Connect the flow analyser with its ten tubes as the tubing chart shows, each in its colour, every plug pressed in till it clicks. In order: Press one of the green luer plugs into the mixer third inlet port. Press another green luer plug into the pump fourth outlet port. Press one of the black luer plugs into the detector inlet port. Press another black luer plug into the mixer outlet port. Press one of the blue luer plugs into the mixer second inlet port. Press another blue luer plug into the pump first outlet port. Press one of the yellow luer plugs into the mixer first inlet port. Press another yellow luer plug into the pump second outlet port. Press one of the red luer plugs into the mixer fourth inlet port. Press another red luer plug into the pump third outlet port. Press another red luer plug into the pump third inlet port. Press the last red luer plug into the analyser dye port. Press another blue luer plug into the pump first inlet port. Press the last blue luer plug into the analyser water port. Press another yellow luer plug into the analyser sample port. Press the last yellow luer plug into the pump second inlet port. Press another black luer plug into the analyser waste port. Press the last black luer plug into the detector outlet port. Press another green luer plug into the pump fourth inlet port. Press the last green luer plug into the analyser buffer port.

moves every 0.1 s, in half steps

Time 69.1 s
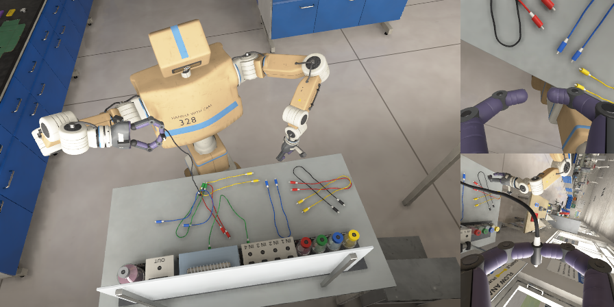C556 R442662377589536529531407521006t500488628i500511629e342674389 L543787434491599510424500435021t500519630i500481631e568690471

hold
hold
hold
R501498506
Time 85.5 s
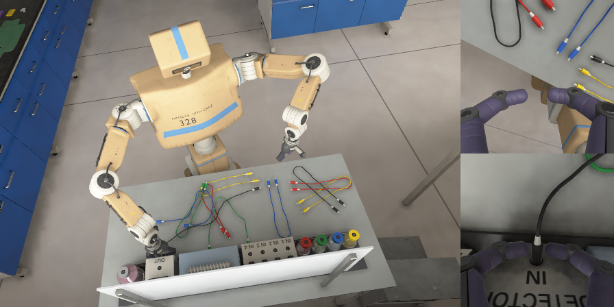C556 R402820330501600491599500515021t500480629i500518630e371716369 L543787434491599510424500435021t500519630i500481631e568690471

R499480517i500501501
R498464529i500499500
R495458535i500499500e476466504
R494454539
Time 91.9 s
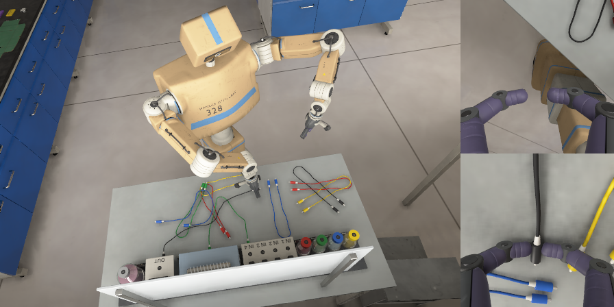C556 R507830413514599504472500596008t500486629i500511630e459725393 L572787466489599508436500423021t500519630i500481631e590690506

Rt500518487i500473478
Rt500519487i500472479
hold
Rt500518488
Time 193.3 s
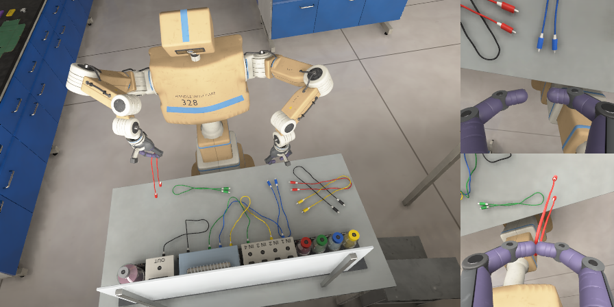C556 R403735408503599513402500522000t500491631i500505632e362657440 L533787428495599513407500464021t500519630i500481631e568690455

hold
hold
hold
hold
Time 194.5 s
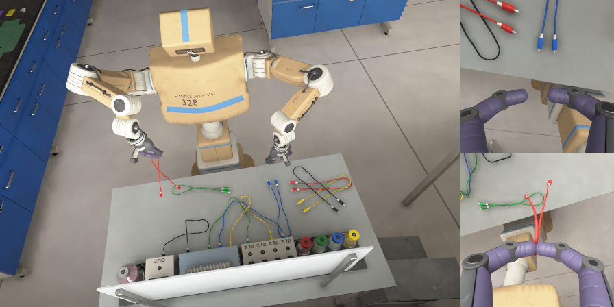C556 R403735408503599513402500522000t500491631i500505632e362657440 L533787428495599513407500464021t500519630i500481631e568690455

hold
hold
hold
hold
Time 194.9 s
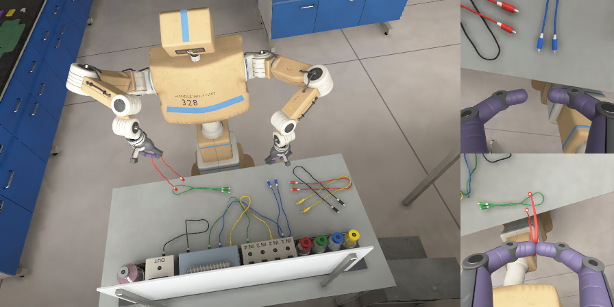C556 R403735408503599513402500522000t500491631i500505632e362657440 L533787428495599513407500464021t500519630i500481631e568690455

hold
hold
hold
hold
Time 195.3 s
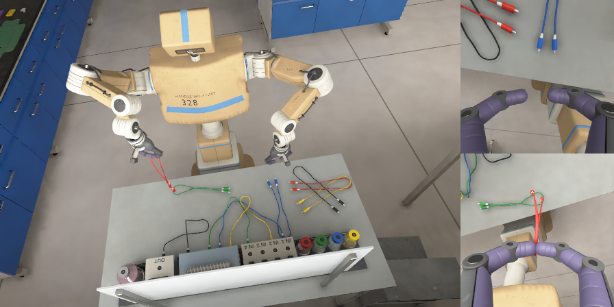C556 R403735408503599513402500522000t500491631i500505632e362657440 L533787428495599513407500464021t500519630i500481631e568690455

hold
hold
hold
hold
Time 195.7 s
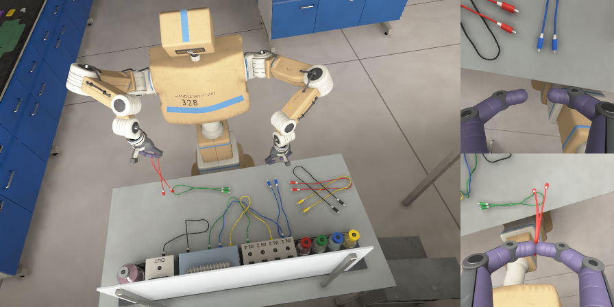C556 R403735408503599513402500522000t500491631i500505632e362657440 L533787428495599513407500464021t500519630i500481631e568690455

hold
hold
hold
hold
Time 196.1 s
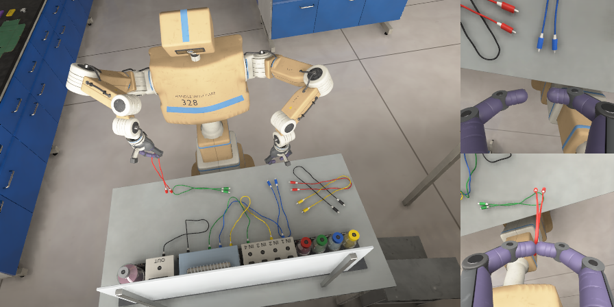C556 R403735408503599513402500522000t500491631i500505632e362657440 L533787428495599513407500464021t500519630i500481631e568690455

hold
hold
hold
hold
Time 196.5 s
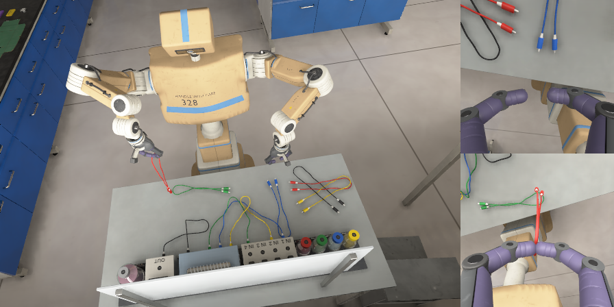C556 R403735408503599513402500522000t500491631i500505632e362657440 L533787428495599513407500464021t500519630i500481631e568690455

hold
hold
hold
hold
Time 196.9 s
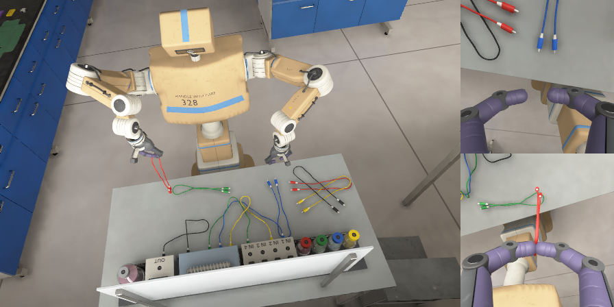C556 R403735408503599513402500522000t500491631i500505632e362657440 L533787428495599513407500464021t500519630i500481631e568690455

hold
hold
hold
hold
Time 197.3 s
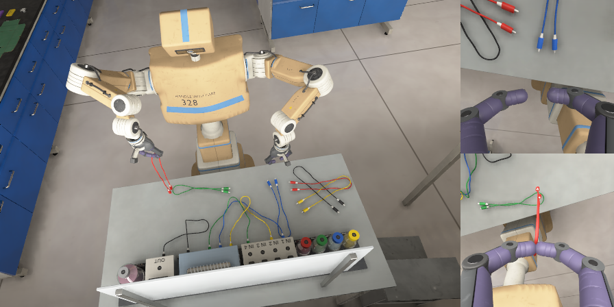C556 R403735408503599513402500522000t500491631i500505632e362657440 L533787428495599513407500464021t500519630i500481631e568690455

hold
hold
hold
hold
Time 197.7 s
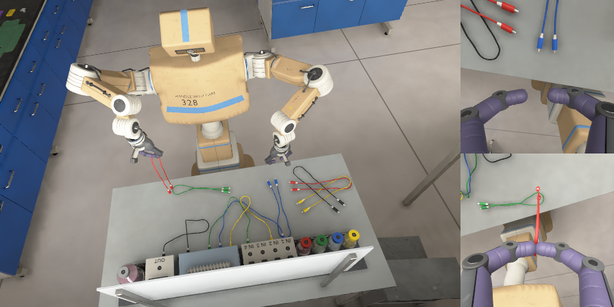C556 R403735408503599513402500522000t500491631i500505632e362657440 L533787428495599513407500464021t500519630i500481631e568690455

hold
hold
hold
hold
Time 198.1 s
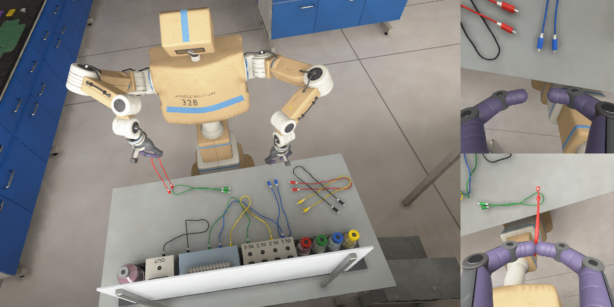C556 R403735408503599513402500522000t500491631i500505632e362657440 L533787428495599513407500464021t500519630i500481631e568690455

hold
hold
hold
hold
R498518486500496500500
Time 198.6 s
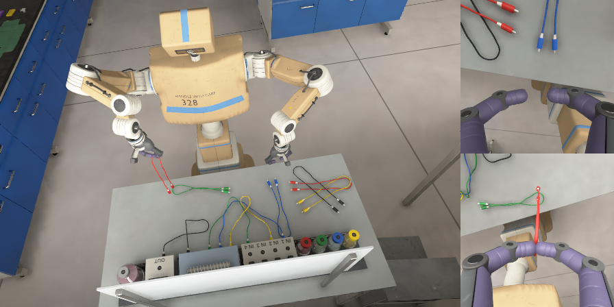C556 R403735408503599513402500522000t500491631i500505632e362657440 L533787428495599513407500464021t500519630i500481631e568690455

R495538468500494500500
R493556451500490500500
R491566444500484500500i500491494
R484568449497480500500t500506496i500490494
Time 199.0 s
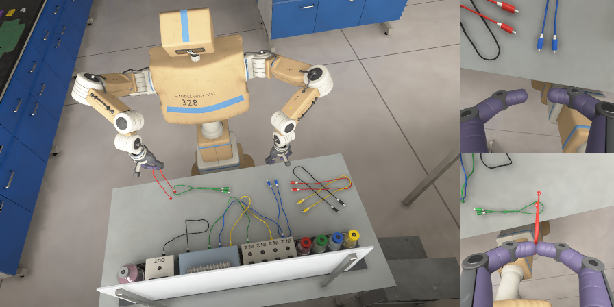C556 R402747398502599515401500514000t500491631i500505632e367664432 L533787428495599513407500464021t500519630i500481631e568690455

R477570458497480500500t500507495i500489493e510550462
R467566474497480500500t500508495i500488492e489556466
R457564486498480499500t500509494i500487491e480552474
R454562494498482499500i500486491e475544483
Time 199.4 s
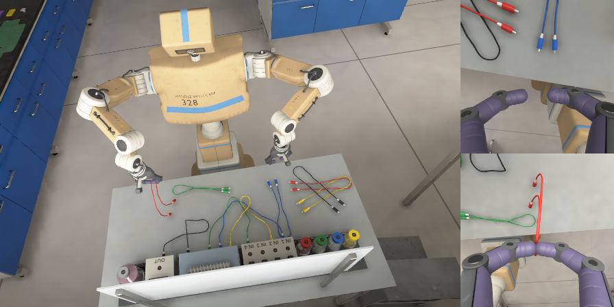C556 R396762391500599515400500498000t500491631i500505632e366674425 L533787428495599513407500464021t500519630i500481631e568690455

R451560497497484500500t500508495i500488492e471546485
R450558498497486500500t500507495i500489493
R450558498500490500500t500508495i500488492
R447560499500494500500t500507495i500489493e476550488
